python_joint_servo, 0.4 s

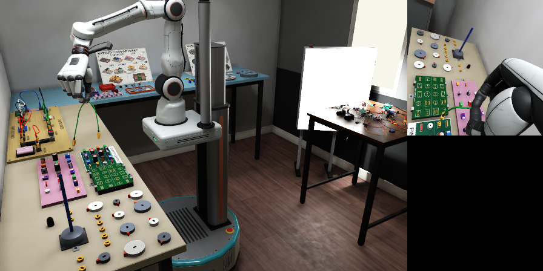R joints -1 -12 120 -122 -68 128, 472 143 1131, -5 6 -100, 56 83 2, 0, tips 24 58 155, 26 75 156, 9 64 89, -14 61 80, -31 59 72. Torso joints 529. Base. Camera 621 1492 1516, -41 -82 -39, -89 45 -2
arm.servo_j([-0.014, -0.210, 2.087, -2.123, -1.195, 2.230])
arm.gripper.move(0.000)
arm.move_thumb(0.024, 0.058, 0.155)
arm.move_index(0.026, 0.075, 0.156)
arm.move_middle(0.009, 0.064, 0.089)
arm.move_ring(-0.014, 0.061, 0.080)
arm.move_little(-0.031, 0.059, 0.072)
torso.move(0.529)
base.move(0.000, 0.000, 0.000)

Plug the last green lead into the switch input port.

arm.servo_j([0.231, -0.283, 2.156, -2.139, -1.246, 2.233])
arm.move_thumb(0.027, 0.075, 0.145)
arm.move_index(0.030, 0.059, 0.146)
arm.move_ring(-0.015, 0.060, 0.080)
arm.move_little(-0.030, 0.059, 0.073)
